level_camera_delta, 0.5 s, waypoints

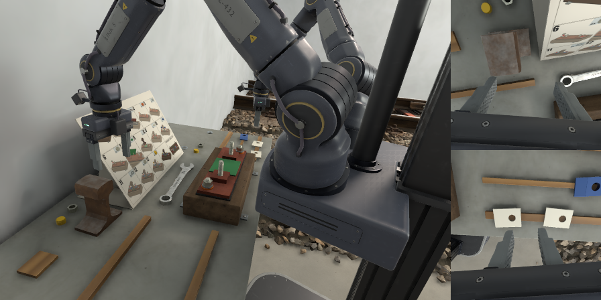R 169 366 1126, -1 100 0, 8 0 100, 33. L -268 325 610, 1 100 0, 47 0 88, 80. Base. Camera 514, 3 42 91, 100 -8 0

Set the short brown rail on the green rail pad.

R500500500 L457519473500479501500 B500500500
